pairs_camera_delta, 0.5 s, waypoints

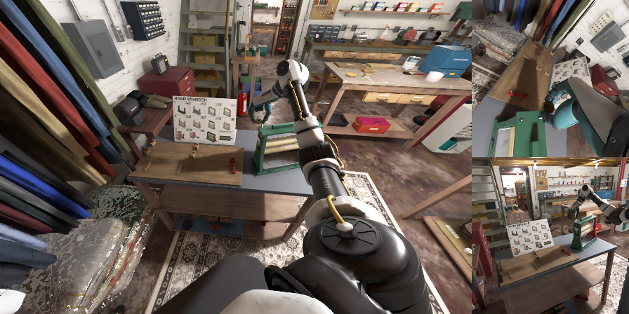R 102 -164 702, -2 71 71, -96 -20 17, 22, tips 14 28 124, 23 64 125, 6 64 125, -10 43 56, -22 42 51. Base. Head -35 43. Camera 674, 2 -70 -71

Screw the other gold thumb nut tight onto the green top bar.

position x=+18 y=-3 z=-3 rotation rx=+0.4 ry=+0.5 rz=-0.1 grip=-15 thumb thumb_x=+2 thumb_y=+18 thumb_z=-5 index index_x=-1 index_y=-9 index_z=-3 middle middle_x=+0 middle_y=-8 middle_z=-3 ring ring_x=+0 ring_y=+0 ring_z=-1 little little_x=+1 little_y=-1 little_z=+0 | base forward=+0 left=+0 turn_left=+0.0 | head pan=+0.1 tilt=+0.0
